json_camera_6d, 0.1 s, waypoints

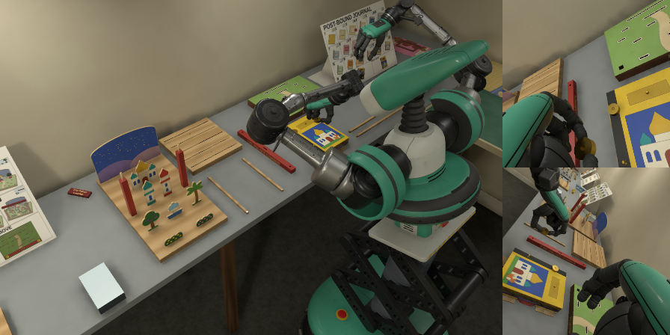R 416 -403 1499, -21 79 57, -86 12 -49, 36, tips 15 22 125, 23 73 125, 6 72 125, -10 40 66, -21 39 59. L 224 -156 1405, 1 73 69, 84 37 -40, 10, tips 19 -29 107, 18 -63 108, 7 -45 63, -10 -43 56, -22 -42 51. Base. Camera 992, 0 -73 -68
{"right": {"position": [0.416, -0.403, 1.499], "rotation": [0.455, 0.602, -0.656, -0.864, 0.120, -0.489], "gripper": 0.036, "thumb": [0.015, 0.022, 0.125], "index": [0.023, 0.073, 0.125], "middle": [0.006, 0.072, 0.125], "ring": [-0.010, 0.040, 0.066], "little": [-0.021, 0.039, 0.059]}, "left": {"position": [0.224, -0.156, 1.405], "rotation": [0.547, -0.577, 0.606, 0.837, 0.373, -0.400], "gripper": 0.010, "thumb": [0.019, -0.029, 0.107], "index": [0.018, -0.063, 0.108], "middle": [0.007, -0.045, 0.063], "ring": [-0.010, -0.043, 0.056], "little": [-0.022, -0.042, 0.051]}, "base": [0.000, 0.000, 0.000]}

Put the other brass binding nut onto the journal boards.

{"right": {"position": [0.416, -0.403, 1.498], "rotation": [0.449, 0.600, -0.662, -0.868, 0.116, -0.483], "gripper": 0.036, "thumb": [0.015, 0.021, 0.125], "index": [0.024, 0.073, 0.125], "middle": [0.006, 0.072, 0.125], "ring": [-0.010, 0.040, 0.065], "little": [-0.021, 0.039, 0.059]}, "left": {"position": [0.224, -0.144, 1.416], "rotation": [0.548, -0.582, 0.601, 0.836, 0.374, -0.401], "gripper": 0.000, "thumb": [0.017, -0.033, 0.104], "index": [0.020, -0.054, 0.103], "middle": [0.007, -0.044, 0.063], "ring": [-0.010, -0.043, 0.056], "little": [-0.021, -0.040, 0.052]}, "base": [0.000, 0.000, 0.000]}
